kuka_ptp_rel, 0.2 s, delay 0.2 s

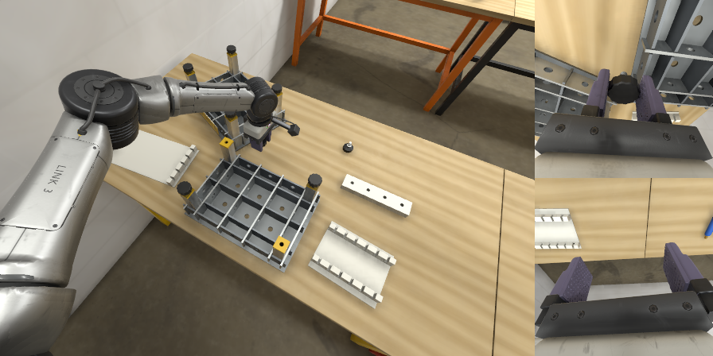R joints -32 128 14 101 119 -64 20, 480 -450 310, 0 0 -100, 0 -100 0, 94. L joints 91 29 -114 70 99 -68 -60, 637 224 133, 0 0 -100, -99 16 0, 36. Torso joints 373. Base. Head 23 60. Camera 221 26 706, 46 19 -87, 39 -92 0

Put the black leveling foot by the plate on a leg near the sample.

L: PTP_REL {A1 2.22, A2 3.82, A3 0.00, A4 3.92, A5 -0.14, A6 -1.26, A7 6.71}
L: GRIP(0.1)
